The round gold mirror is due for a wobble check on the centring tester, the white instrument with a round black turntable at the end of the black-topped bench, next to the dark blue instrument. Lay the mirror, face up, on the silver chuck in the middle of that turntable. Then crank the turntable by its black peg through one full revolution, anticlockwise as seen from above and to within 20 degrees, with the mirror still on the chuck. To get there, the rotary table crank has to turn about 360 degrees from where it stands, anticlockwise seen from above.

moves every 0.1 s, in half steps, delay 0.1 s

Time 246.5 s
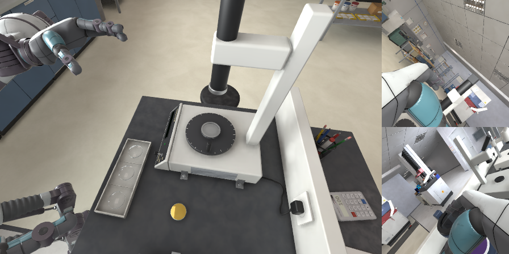C553 R467571249589533532533503406119t521486652i530630654m506630655e382597158 L451559356586504449449516416119t521513652i530370654m506370654e348598458

hold
Li499500500m500502500
Li497500500m500524498
Li494500500m500554482
Li493500499m502566454
Lm503548449
Lm502521463
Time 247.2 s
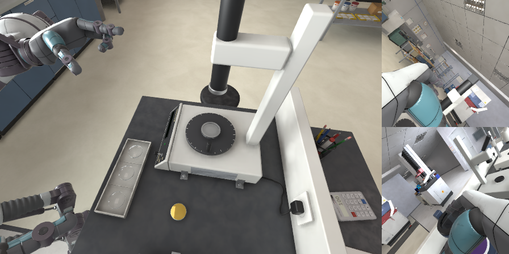C553 R467571249589533532533503406119t521486652i530630654m506630655e382597158 L451559356586504449449516416086t521514652i522374654m507440613e348598458

hold
Lm500502492
Li499501500m500500494
L506500488506502502500t500497501i499504500
L519502469518504505500t500493501i500507500
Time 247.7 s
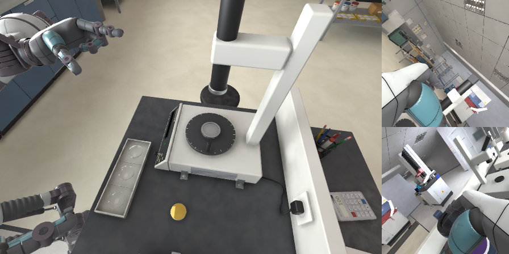C553 R467571249589533532533503406119t521486652i530630654m506630655e382597158 L452559355585505448448517416080t521513652i521379655m508446593e348597458

L530504451528506507500t500490501i500507499
L534506443534508507500t500489501i500507499
L534504441536510507500t500490500i500507499e521452467
L532504443538510507500t500490500i500508500e517448467
L530504445538512505500t500489500i500505500e513450468
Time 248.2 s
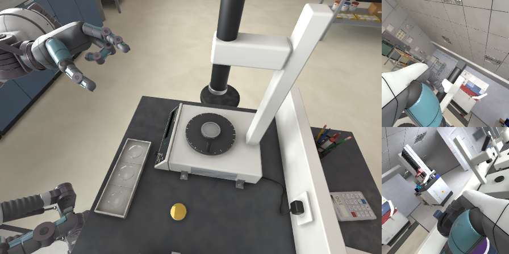C553 R467571249589533532533503406119t521486652i530630654m506630655e383597158 L460561341580527447441536428058t522497653i522391655m508446593e354586450

L530504447538512505500t500490500i500505500
L532502449538512505500t500499500
L530504449538512503500t500490500i501514500m500500497
L528504451536514503500t500499500i500502500m501500500
L528504451536514501500t500498500i500502500m500500501
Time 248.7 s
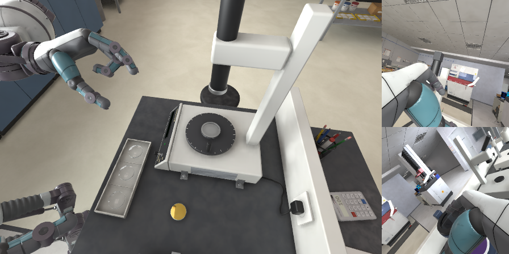C553 R467571249589533532533503406119t521486652i530630654m506630655e382597158 L468563328574546451433553449042t522486654i522402655m508445591e358576443

L528502453536514501500i499495500m500500502e527486467
L528504453538514501500e531490465
L528506455536516499500e533498467
L526504453536516497500e535502467
L526510453536516497500e529492463
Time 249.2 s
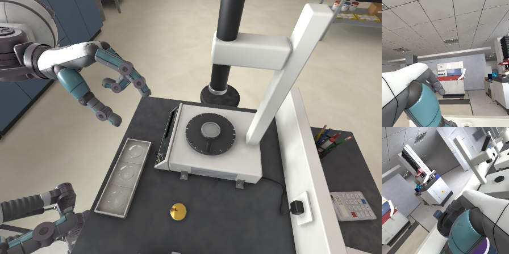C553 R467571249589533532533503406119t521486652i530630654m506630655e383597158 L476565315567564461427566482045t522487654i521398655m508446593e367571431

L526512455534516497500
L524514457534516497500
L522516457534516495500e515478463
L522522461534518495500e531506467
L522528461534518495500e531510471
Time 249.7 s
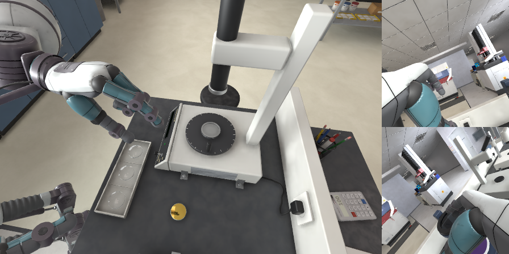C553 R467571249589533532533503406119t521486652i530630654m506630655e382597158 L482570304563573474428568516045t522487654i521398655m508446593e372566422

L521532467534518493500e521500473
L517534467532518493500e525512477
L513538468532520493500e529522481
L513544472532520491500
L513546480532520491500
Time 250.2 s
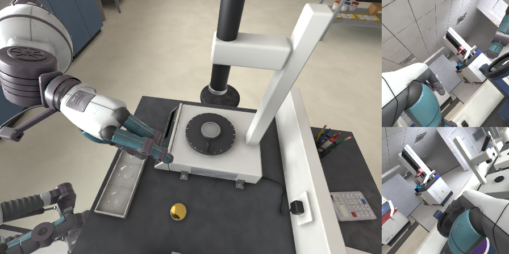C553 R467571249589533532533503406119t521486652i530630654m506630655e382597158 L487579296565575486438562548045t522487654i521398655m508446593e378569415

L509548482532520491500
L505548484530520489500
L502552488530522489500
L502556492530522489500
L502556496530522489500
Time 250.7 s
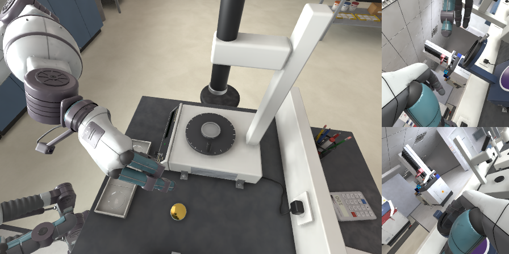C553 R467571249589533532533503406119t521486652i530630654m506630655e382597158 L489591293569572495453550573045t522487654i521398655m508446593e379567413

L500556496530522489500
L498556498529522487500
L496558498529522487500e494486492
L498562502529522487500e491474484
L498564500527524487500e493476484
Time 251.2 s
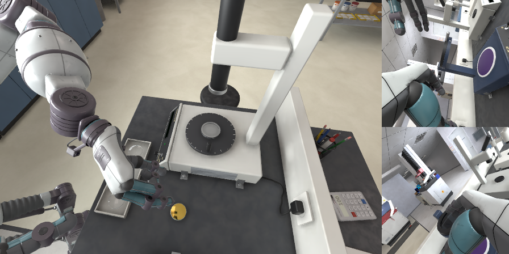C553 R467571249589533532533503406119t521486652i530630654m506630655e382597158 L489608292578563499477529593045t522487654i521398655m508446593e378563410

L498564500527524485500e500490488
L498568502527524485500e504500492
L500570502527524485500e506500488
L500576502525522485500e512510490
L498580502521520487500
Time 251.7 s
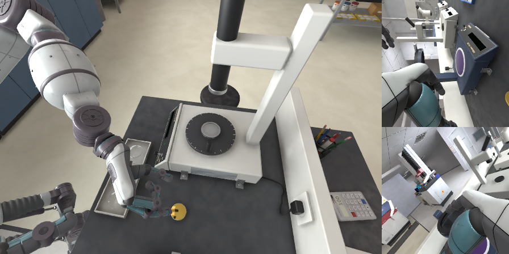C553 R467571249589533532533503406119t521486652i530630654m506630655e382597158 L489626292586551495501507600045t522487654i521398655m508446593e380564408

L498584500514514491500
L500580500
L500576502e529568515
L500568502e524558511
L498558498e520550509
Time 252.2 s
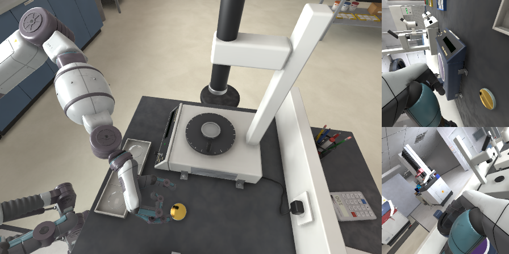C553 R467571249589533532533503406119t521486652i530630654m506630655e382597158 L489645292587548493508501600045t522487654i521398655m508446593e386578412

L498550498e516548511
L500534500e510536510
L502516502
hold
hold
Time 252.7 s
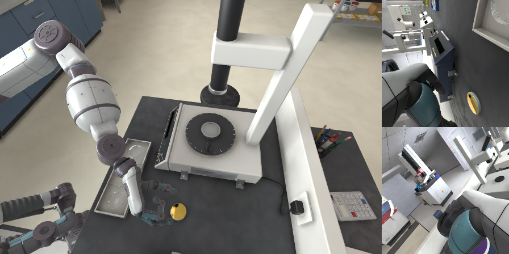C553 R467571249589533532533503406119t521486652i530630654m506630655e382597158 L489654292587548493508501600045t522487654i521398655m508446593e390589414

hold
hold
L508516500
L516532497
L518544495
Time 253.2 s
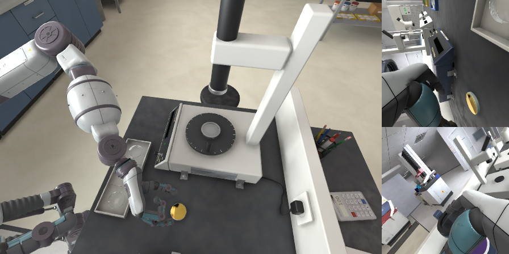C553 R467571249589533532533503406119t521486652i530630654m506630655e382597158 L490657292587549493508501600045t522487654i521398655m508446593e391591413

L518548497
L514546499
L510540498e512548502
L506534498e508546504
L504530498
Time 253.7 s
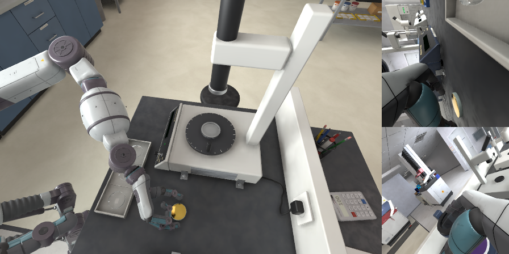C553 R467571249589533532533503406119t521486652i530630654m506630655e382597158 L494668291587549493508501600045t522487654i521398655m508446593e394601413

L502522500
L500516500
hold
L500504500
hold
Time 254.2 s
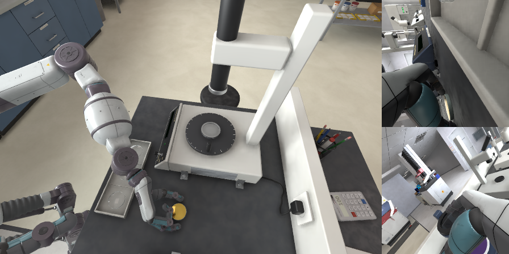C553 R467571249589533532533503406119t521486652i530630654m506630655e382597158 L494672291587548493508501600045t521487653i521398655m508446593e395608414

hold
L500504500
L500506500
hold
Lt503499500
hold
Li501499500
Lt503498500i501501500
Lt502495500i500505500
Lt502491500i501509500
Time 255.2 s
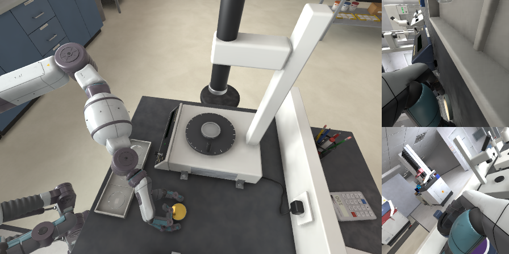C553 R467571249589533532533503406119t521486652i530630654m506630655e382597158 L494673291587548493508500600045t520487653i521398655m508446593e395608414

Lt502488500i501511500
Lt502489500i501512500
Lt502490500i501505500
Lt502501500i500502500
Lt502498499i501505499m500500498
Lt502495499i501510499m500501496
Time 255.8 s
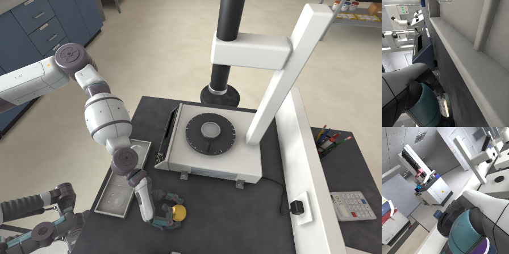C553 R467571249589533532533503406119t521486652i530630654m506630655e382597158 L494673291587548493508501600032t520478653i521405655m508446593e395609414

Lt502492499i501511498
Lt502491499i501511498m500500496
L500496502m500500496
L500484502t502490499i501510499m500500496
L502470500m500500496
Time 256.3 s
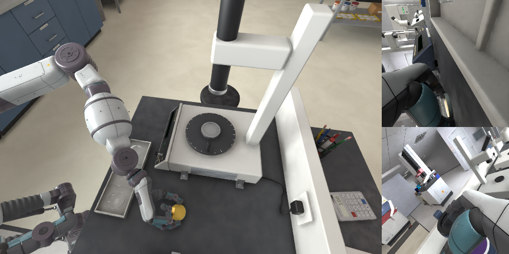C553 R467571249589533532533503406119t521486652i530630654m506630655e382597158 L494672291587548493508501600030t521478653i522408654m508446587e395608414

L500458498500502500500
L498446500m500500496
L500436502500504500500
L502426504500508500500m500500497
L502416506500514500500m500499498
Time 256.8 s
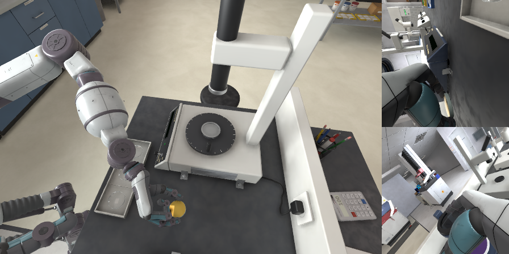C553 R467571249589533532533503406119t521486652i530630654m506630655e382597158 L494656292587548490511501599030t521477653i522408655m508446581e392590412

L505406516500518502500
L511404528500520502500t500490499m500498498
L520412549500522500500e455408482
L529426569500524500500e464442497
L537448589500526500500
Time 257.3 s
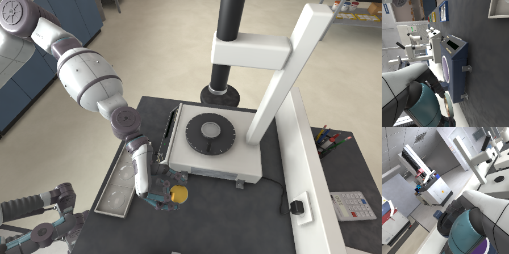C553 R467571249589533532533503406119t521486652i530630654m506630655e383597158 L496635299584548475528501596031t521477653i522408655m508444578e383567407

L542468602500526500500
L544488606500526502500
L544500606502526502500
L544508602502524500500
L542508598500522500500
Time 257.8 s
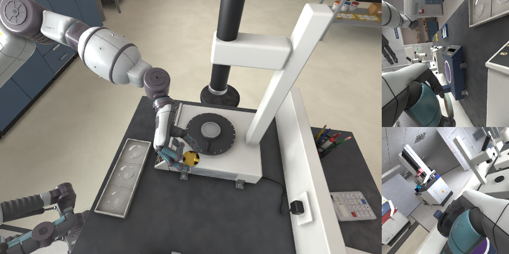C553 R467571249589533532533503406119t521486652i530630654m506630655e382597158 L506628324575549456550501587031t521477653i522408655m508444578e381568410

L541508592500520500500
L539506586500518500500
L535508579500516500500e534568497
L531508573500514500500e532568493
L529510567500512500500
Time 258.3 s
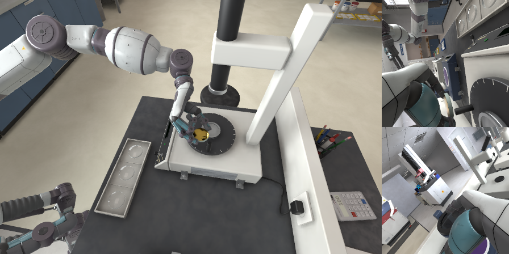C553 R467571249589533532533503406119t521486652i530630654m506630655e383597158 L515629347566549443565501576031t521477653i522408655m508444578e389583411

L528508559500510500500
L526506553500506500500t499491499
L522506547500504500500
L517506539
L515508533
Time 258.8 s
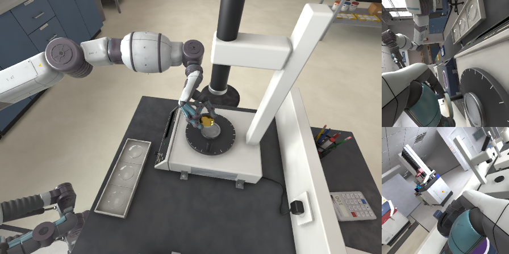C553 R467571249589533532533503406119t521486652i530630654m506630655e383597158 L520629361561548438571501571031t520478653i522408655m508444578e398598404

L509506518
hold
hold
L500502500
hold
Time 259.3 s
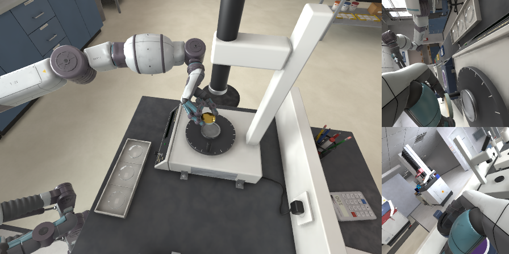C553 R467571249589533532533503406119t521486652i530630654m506630655e382597158 L522630364562549438570501571031t520478653i522408655m508444578e400602401

hold
L502502500
L502502502
hold
hold
hold
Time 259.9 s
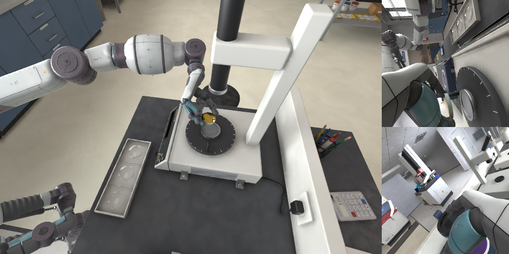C553 R467571249589533532533503406119t521486652i530630654m506630655e382597158 L522631365562549438570501571031t520478653i522408655m508444578e401603400

L506512490
L513526482
L515534481
L513534486
L508530492
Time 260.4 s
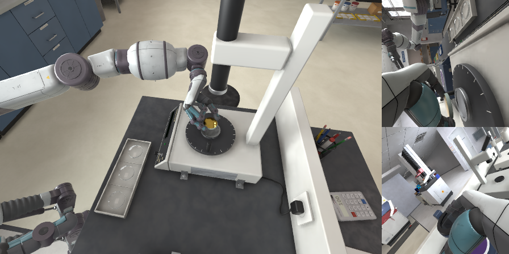C553 R467571249589533532533503406119t521486652i530630654m506630655e383597158 L524636362562549438570501571031t520478653i522408655m508444578e403607397

L504526496
L502520498
L502516498
hold
hold
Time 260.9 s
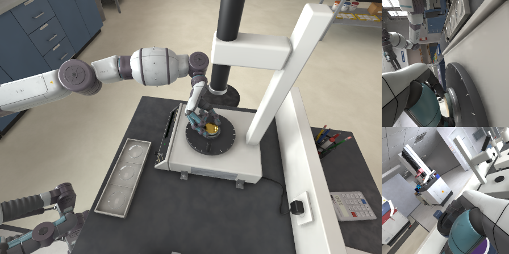C553 R467571249589533532533503406119t521486652i530630654m506630655e382597158 L525642361562548438570501571031t520478653i522408655m508444578e404612395

hold
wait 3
L498498500
hold
hold
hold
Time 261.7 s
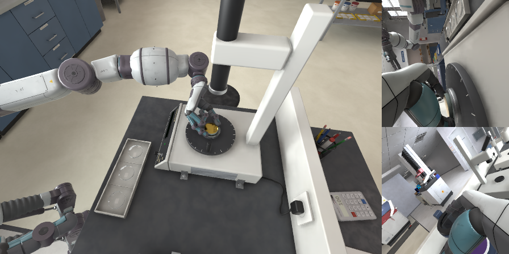C553 R467571249589533532533503406119t521486652i530630654m506630655e382597158 L525642361562549438570501571031t520478653i522408655m508444578e404611396

hold
Lt501495499i501505499
Lt500499500i500501500
Lt500501500i500499500
hold
Lt500501500i500499500
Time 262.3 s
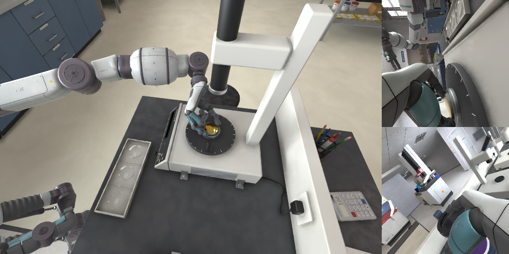C553 R467571249589533532533503406119t521486652i530630654m506630655e382597158 L525641361562549438570501571033t520479653i522407655m508444578e404611395

Lt501503500i500497500m500501504
Lt501506500i500493500m500501507
Lm500500507
Lm500500508
Lm500500507
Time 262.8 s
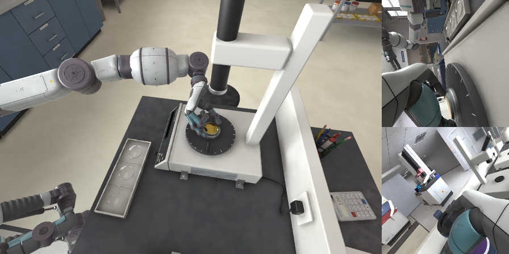C553 R467571249589533532533503406119t521486652i530630654m506630655e382597158 L525641361562549438570501571041t521484653i522400655m508445585e404611395

Lt501501500i500499500m500501506
hold
L500494500
L500482500m500500501
L498468500
